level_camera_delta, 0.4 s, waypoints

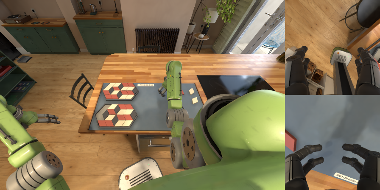R 189 653 515, 0 100 0, -88 0 -48, 46, tips 18 -31 131, 18 31 131, -18 31 131, -18 -31 131. L -544 560 197, 0 100 0, 75 0 67, 126, tips 18 74 147, 18 -74 147, -18 -74 147, -18 74 147. Base. Head -25 53. Camera 714, 0 80 61, 100 0 0

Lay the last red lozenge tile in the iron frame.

R627518549500484500501t500500500i500499500m500499500r500500500 L501500500500500500500 B500500500
